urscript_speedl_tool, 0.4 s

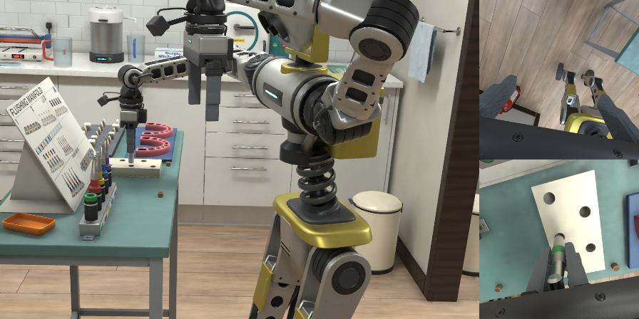R -292 538 1754, 0 100 0, -3 0 100, 17. L -51 236 1029, 0 100 0, -30 0 95, 110. Base. Camera 626, 1 30 95, 100 -5 0

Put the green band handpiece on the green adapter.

speedl(in_tool([-0.006, -0.166, -0.082, 0.02, -0.01, 0.63]), a=5) # right
rq_move(254) # right
speedl(in_tool([0.000, 0.000, 0.000, 0.00, 0.00, 0.00]), a=5) # left
rq_move(0) # left
set_base([0.000, 0.000, 0.000])
